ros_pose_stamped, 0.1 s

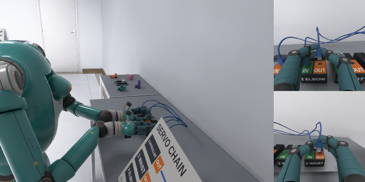R 542 -179 139, 100 -7 -2, -6 -99 14, 5, tips 0 -13 145, 12 7 145, -12 12 147. L 587 7 104, 100 4 -4, 4 -99 -12, 7, tips 0 12 144, 12 -11 146, -12 -13 146. Base. Camera 227 -881 582, 29 89 -34, 96 -29 5
right_pose: {position: {x: 0.5421, y: -0.1785, z: 0.1392}, orientation: {x: 0.715, y: 0.027, z: 0.695, w: 0.074}}
right_gripper: {position: 0.0054}
right_thumb: {thumb_x: 0.0000, thumb_y: -0.0126, thumb_z: 0.1449}
right_index: {index_x: 0.0115, index_y: 0.0072, index_z: 0.1455}
right_middle: {middle_x: -0.0115, middle_y: 0.0125, middle_z: 0.1470}
left_pose: {position: {x: 0.5870, y: 0.0069, z: 0.1042}, orientation: {x: -0.719, y: 0.029, z: -0.692, w: 0.057}}
left_gripper: {position: 0.0072}
left_thumb: {thumb_x: 0.0000, thumb_y: 0.0121, thumb_z: 0.1444}
left_index: {index_x: 0.0115, index_y: -0.0113, index_z: 0.1458}
left_middle: {middle_x: -0.0115, middle_y: -0.0131, middle_z: 0.1462}
base: {forward: 0.0000, left: 0.0000, turn_left: 0.000}

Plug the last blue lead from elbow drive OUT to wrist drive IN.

right_pose: {position: {x: 0.5421, y: -0.1786, z: 0.1394}, orientation: {x: 0.714, y: 0.027, z: 0.695, w: 0.074}}
right_gripper: {position: 0.0000}
right_thumb: {thumb_x: 0.0000, thumb_y: -0.0008, thumb_z: 0.1397}
right_index: {index_x: 0.0115, index_y: 0.0001, index_z: 0.1421}
right_middle: {middle_x: -0.0115, middle_y: 0.0003, middle_z: 0.1420}
left_pose: {position: {x: 0.5875, y: 0.0070, z: 0.0985}, orientation: {x: -0.719, y: 0.031, z: -0.692, w: 0.059}}
left_gripper: {position: 0.0000}
left_thumb: {thumb_x: 0.0000, thumb_y: -0.0041, thumb_z: 0.1370}
left_index: {index_x: 0.0115, index_y: 0.0016, index_z: 0.1404}
left_middle: {middle_x: -0.0115, middle_y: 0.0014, middle_z: 0.1404}
